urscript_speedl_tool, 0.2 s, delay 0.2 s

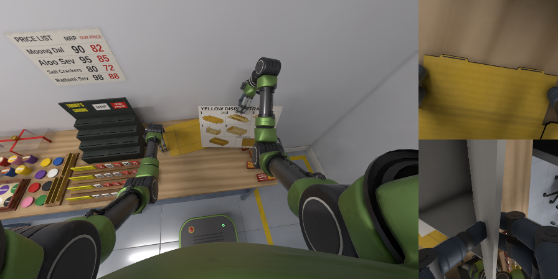R 154 589 538, -33 86 -38, 3 -39 -92, 0, tips 0 -8 144, 12 6 145, -12 6 146. L -319 887 530, -3 100 -1, -37 0 93, 120, tips 0 68 145, 12 -68 147, -12 -70 146. Base. Camera 903, 0 85 53, 100 0 0

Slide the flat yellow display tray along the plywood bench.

speedl(in_tool([0.000, 0.000, 0.000, 0.00, 0.00, 0.00]), a=5) # right
rq_move(255) # right
set_thumb([0.000, 0.000, 0.000]) # right
set_index([0.000, 0.000, 0.000]) # right
set_middle([0.000, 0.000, 0.000]) # right
speedl(in_tool([0.004, -0.090, -0.003, 0.02, 0.02, 0.09]), a=5) # left
rq_move(60) # left
set_thumb([0.000, -0.011, -0.004]) # left
set_index([0.000, 0.013, 0.000]) # left
set_middle([0.000, 0.016, 0.001]) # left
set_base([0.000, 0.000, 0.00])
